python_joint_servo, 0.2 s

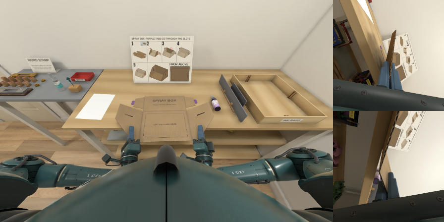R joints 39 41 -108 115 -62 -100 -10, 400 -165 809, 99 -9 7, -1 52 85, 1. L joints 33 41 -101 115 -64 -99 -13, 396 170 807, 99 14 7, 2 -53 85, 2. Torso joints 342. Base. Head 0 49. Camera 108 0 1267, 66 0 -75, 0 -100 0
right.servo_j([0.678, 0.714, -1.878, 2.003, -1.083, -1.742, -0.176])
right.gripper.move(0.001)
left.servo_j([0.580, 0.721, -1.769, 2.001, -1.117, -1.724, -0.223])
left.gripper.move(0.002)
torso.move(0.342)
base.move(0.000, 0.000, 0.000)
head.move(0.000, 0.849)

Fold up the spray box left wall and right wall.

right.servo_j([0.712, 0.700, -1.909, 2.015, -1.103, -1.751, -0.476])
right.gripper.move(0.000)
left.servo_j([0.623, 0.699, -1.815, 2.003, -1.135, -1.748, -0.517])
left.gripper.move(0.000)
head.move(0.000, 0.846)
